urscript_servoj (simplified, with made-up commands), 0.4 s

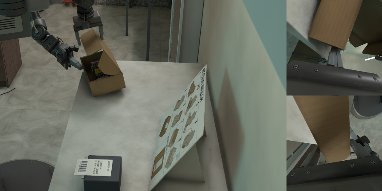R joints 92 -5 -106 108 -70 -14 117, 417 49 188, 16 13 -98, -98 12 -15, 90. L joints 36 41 -110 99 30 12 -59, 366 64 53, 36 -92 -17, -7 -21 97, 0. Torso joints 824. Base. Camera -102 -1604 1010, 36 76 -54, 91 -41 3
right: servoj([1.6109, -0.0817, -1.8547, 1.8767, -1.2166, -0.2465, 2.0445])
right: rq_move(45)
left: servoj([0.6215, 0.7204, -1.9176, 1.7291, 0.5273, 0.2120, -1.0377])
left: rq_move(255)
set_torso([0.824])
set_base([0.000, 0.000, 0.0000])

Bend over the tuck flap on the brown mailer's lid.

right: servoj([1.5773, -0.0887, -1.8747, 1.8696, -1.2028, -0.2747, 2.0329])
right: rq_move(78)
left: servoj([0.6220, 0.7201, -1.9161, 1.7285, 0.5292, 0.2113, -1.0369])
set_base([0.000, 0.000, -0.0004])
